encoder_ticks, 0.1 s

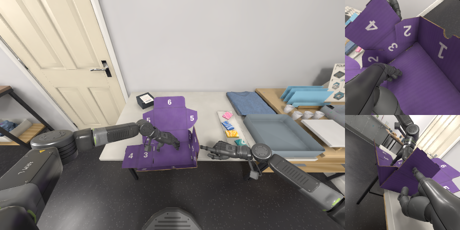R joints 11 59 -31 103 112 -42 -70, 390 -214 820, 16 37 -92, 37 84 40, 3, tips 32 78 95, 29 151 87, 5 40 64, -10 38 59, -22 37 54. L joints 69 31 -94 86 95 -41 -39, 452 27 795, 1 -2 -100, -11 99 -2, 96, tips 17 9 122, 21 -106 124, 4 -107 124, -13 -107 122, -28 -105 102. Torso joints 312. Base. Head 0 41. Camera 87 -2 1409, 73 0 -68, 0 -100 0
2178,2720,1694,3216,3322,1571,1249,3,32,78,95,29,151,87,5,40,64,-10,38,59,-22,37,54,2836,2396,977,3022,3130,1586,1603,96,17,9,122,21,-106,124,4,-107,124,-13,-107,122,-28,-105,102,312,0,0,2048,2049,2518

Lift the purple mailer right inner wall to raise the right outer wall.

2350,2676,1571,3230,3152,1481,1419,2,32,78,94,26,149,91,5,40,64,-10,37,60,-22,37,54,2835,2390,970,3015,3126,1580,1606,96,17,8,123,21,-106,124,4,-105,126,-12,-107,122,-29,-105,102,312,0,0,2048,2048,2518
